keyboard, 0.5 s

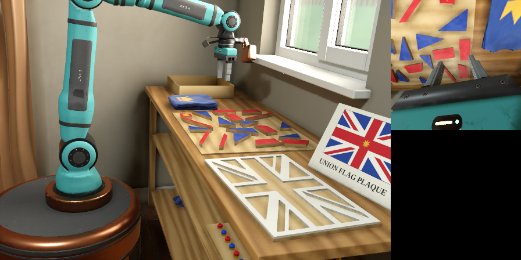R 130 274 1636, 0 100 0, -40 0 92, 59. Camera 1202, 2 30 95, 100 -5 0

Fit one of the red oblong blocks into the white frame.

> d12 f88 w31 e7
